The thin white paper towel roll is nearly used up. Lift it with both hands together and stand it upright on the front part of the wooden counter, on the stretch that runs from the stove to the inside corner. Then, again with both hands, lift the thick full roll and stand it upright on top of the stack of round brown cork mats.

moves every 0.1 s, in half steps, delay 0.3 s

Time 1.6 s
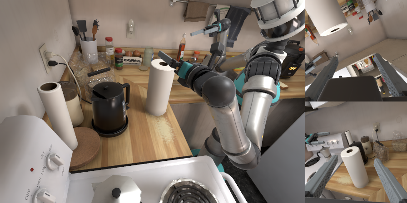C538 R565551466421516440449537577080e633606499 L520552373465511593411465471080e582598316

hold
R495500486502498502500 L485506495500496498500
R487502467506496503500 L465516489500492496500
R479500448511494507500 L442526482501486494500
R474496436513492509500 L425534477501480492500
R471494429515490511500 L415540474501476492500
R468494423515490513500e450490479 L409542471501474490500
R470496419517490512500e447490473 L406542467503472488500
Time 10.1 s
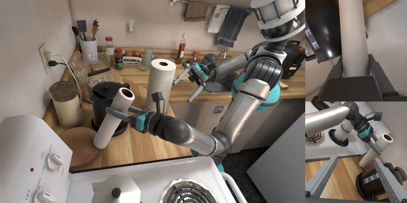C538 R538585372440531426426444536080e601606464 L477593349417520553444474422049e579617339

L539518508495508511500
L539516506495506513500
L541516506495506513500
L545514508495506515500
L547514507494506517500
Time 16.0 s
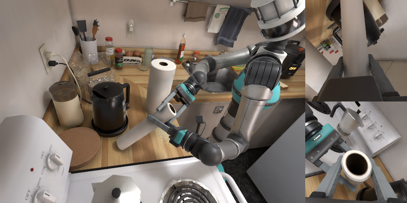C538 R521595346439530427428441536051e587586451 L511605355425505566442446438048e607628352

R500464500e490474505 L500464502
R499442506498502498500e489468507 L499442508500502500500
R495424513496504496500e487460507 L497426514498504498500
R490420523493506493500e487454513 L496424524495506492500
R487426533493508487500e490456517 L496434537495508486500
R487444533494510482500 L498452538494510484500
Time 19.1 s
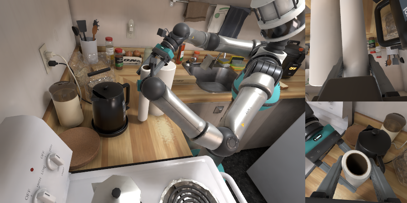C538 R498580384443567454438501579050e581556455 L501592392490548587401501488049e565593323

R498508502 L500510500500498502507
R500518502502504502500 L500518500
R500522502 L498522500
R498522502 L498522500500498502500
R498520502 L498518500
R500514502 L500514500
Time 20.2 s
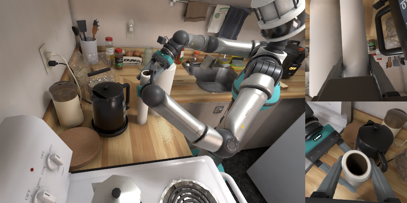C538 R498586384441567454439500579050e582560457 L501598393489548587401500488049e567596324

hold
R498506500502502500530 L498506498500498500531
hold
R498506498500500500500
R500500498
hold
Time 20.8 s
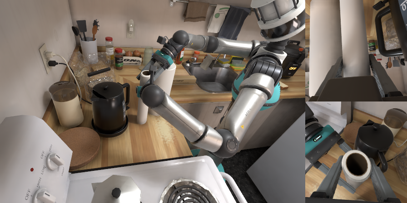C538 R498586384441567455439500579052e582560457 L501599393489548587401500488058e567597324

hold
hold
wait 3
R502498502 L500498498
R513488509 L502490484
R524474518 L505482467
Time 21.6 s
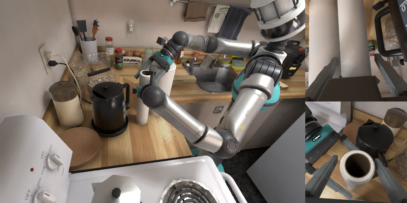C538 R498586384441567455439500579080e582560457 L501599393489548587401500487080e568597324

R530466523 L506476457
R533462525 L505474451
R535460525 L507472447498504502500
R535460525 L509470447496508504500
R522470518500496500500 L508468457491516509500
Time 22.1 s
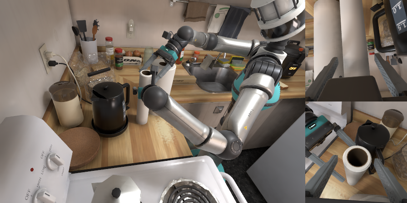C538 R503580388441567455439500579080e583558463 L502594385488548587401500487080e569595322

R507480509500492498500 L509470469485526514500
R501486510500492498500 L512472479483530516500
R503488512500492500500 L513470485485530516500
R508490515500492500500 L515468490485530516500
R508492519500492500500 L514468495483530516500
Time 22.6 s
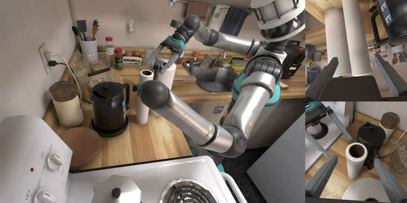C538 R509572393443567453436500577080e585554470 L504586373497554584400491503080e566587318

R508492523500492500500 L514470499483530516500
R510494523500494500500 L515472505486530518500
R513496525500494500500 L515474507486530518500
R513496527500492500500 L513474509485530516500e511380489
R513496529500492500500 L513474511485530516500e514368499
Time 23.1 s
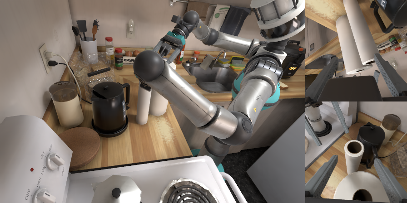C538 R511569398446567449431500572080e586554474 L508577372511567574408479533080e561571316

R515496529500492500500 L514478517485530516500e502400516
R515500531500492498500 L512478521485530516500
R515500531502492498500 L510480523485530516500
R517500532500492500500 L510480523486530518500
R520502534500494500500 L513482525486530518500
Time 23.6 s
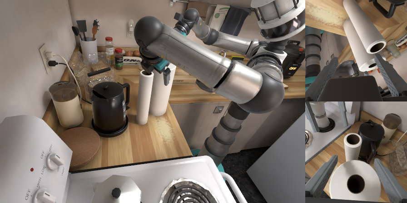C538 R515568406450567445426500567080e589556481 L512570375520579559426473561080e562542316

R520504534500494500500 L511484527486530518500
R520502534500492500500 L511486529485530516500
R519504532500492500500 L511490531485530516500
R522506534500492500500 L510492535485530516500
R522508534502492498500 L508494535486530518500
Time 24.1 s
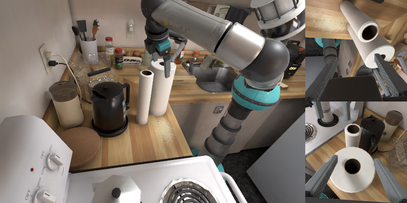C538 R520569415454567442422500562080e593558489 L515565382521589540451474583080e560528324

R522508534502492498500 L508496537486530518500
R521508532500492500500 L508500537485530516500
R521510532500492500500 L506504540485530516500
R521512530500494500500 L504508542485530516500
R521514526500494500500 L504512540485528516500
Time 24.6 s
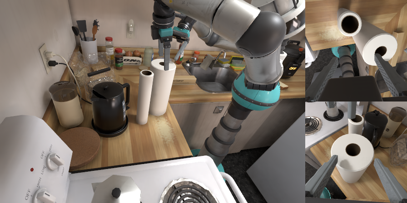C538 R525571424459568439417500556080e598561495 L517563392515597521482482597080e558517334

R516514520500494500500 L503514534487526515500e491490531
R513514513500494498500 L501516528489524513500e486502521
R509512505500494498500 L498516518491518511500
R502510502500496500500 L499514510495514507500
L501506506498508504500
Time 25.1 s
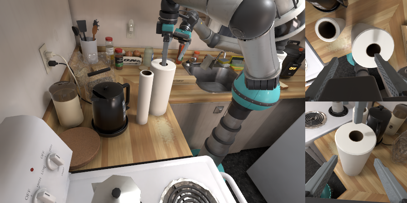C538 R531574432462567436414500551080e604565501 L518566402505600504510495599080e556511345

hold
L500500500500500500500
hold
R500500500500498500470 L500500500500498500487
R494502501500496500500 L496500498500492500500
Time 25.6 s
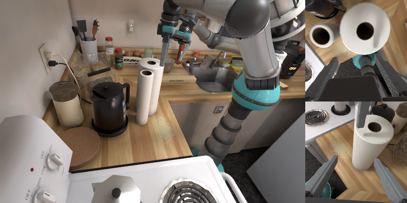C538 R531576432464567435413500549080e605567501 L518568404500600500519500598080e555511348

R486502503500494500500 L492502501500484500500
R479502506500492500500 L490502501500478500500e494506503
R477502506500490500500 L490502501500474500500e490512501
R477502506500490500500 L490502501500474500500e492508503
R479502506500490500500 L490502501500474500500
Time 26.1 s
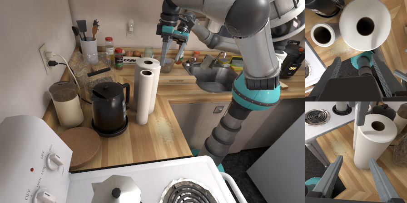C538 R529576433467567434411500545053e604567500 L517568405500600500511500599067e555511349

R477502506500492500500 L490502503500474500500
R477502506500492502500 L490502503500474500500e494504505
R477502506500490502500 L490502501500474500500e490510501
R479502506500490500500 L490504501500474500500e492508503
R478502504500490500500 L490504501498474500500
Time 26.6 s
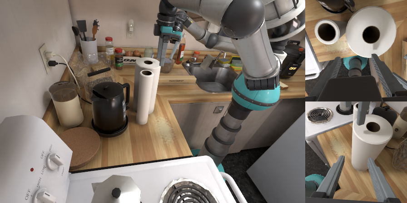C538 R523576434473567431407500537050e598565495 L514569405500600500485500599067e553512350

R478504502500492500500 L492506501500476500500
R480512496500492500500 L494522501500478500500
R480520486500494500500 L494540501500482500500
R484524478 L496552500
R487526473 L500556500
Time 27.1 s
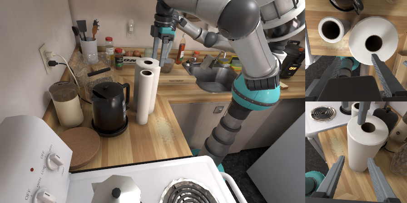C538 R517577435479567428404500528050e593561487 L512570405500600500462500593067e552513351

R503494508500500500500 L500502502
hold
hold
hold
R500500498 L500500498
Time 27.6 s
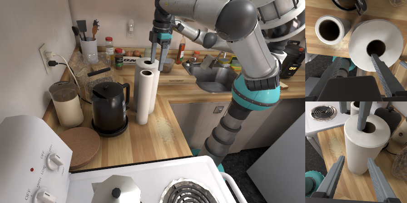C538 R515580433481567428403500526050e590561483 L511575405500600500457500590067e551514351

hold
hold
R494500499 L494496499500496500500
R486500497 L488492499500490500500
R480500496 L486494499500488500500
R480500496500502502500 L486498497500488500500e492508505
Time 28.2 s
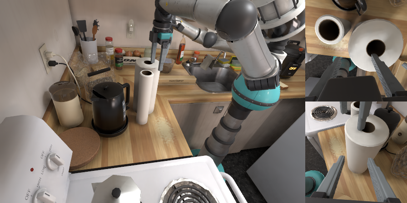C538 R515580434481567428403501526050e590561483 L511575405500600500457500590067e551514351

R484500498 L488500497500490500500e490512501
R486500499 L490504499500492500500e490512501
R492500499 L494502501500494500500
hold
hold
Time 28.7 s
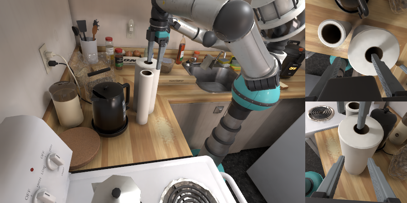C538 R510580433480566428404500527050e588558478 L508574405500600500448500585067e550515352

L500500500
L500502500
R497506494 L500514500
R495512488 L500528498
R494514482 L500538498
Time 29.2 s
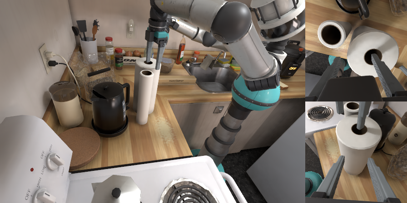C538 R509580433480566428404500527050e587557477 L507574405500600500446500584067e549516352

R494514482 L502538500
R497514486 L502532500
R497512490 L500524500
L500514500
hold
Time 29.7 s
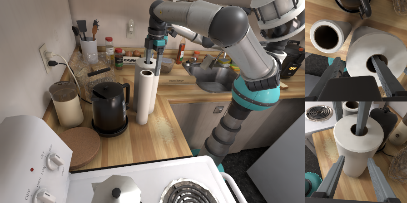C538 R508583429480566428404500527050e586558475 L507582405500600500446500584067e548518351

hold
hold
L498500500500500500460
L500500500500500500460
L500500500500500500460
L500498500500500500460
